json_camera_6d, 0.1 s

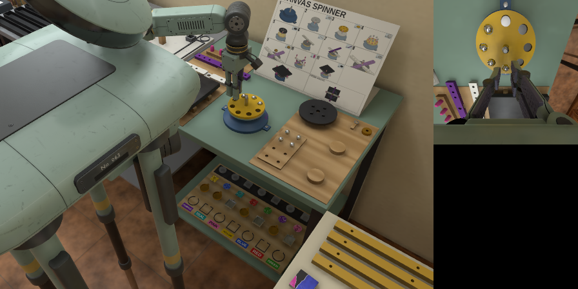R 61 -173 1216, 1 71 71, -62 56 -55, 20. Base. Camera 836, -1 -70 -71
{"arm": {"position": [0.061, -0.173, 1.216], "rotation": [0.787, 0.430, -0.443, -0.617, 0.564, -0.549], "gripper": 0.020}, "base": [0.000, 0.000, 0.000]}

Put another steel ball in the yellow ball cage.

{"arm": {"position": [0.080, -0.181, 1.181], "rotation": [0.787, 0.431, -0.441, -0.617, 0.563, -0.550], "gripper": 0.020}, "base": [0.000, 0.000, 0.000]}
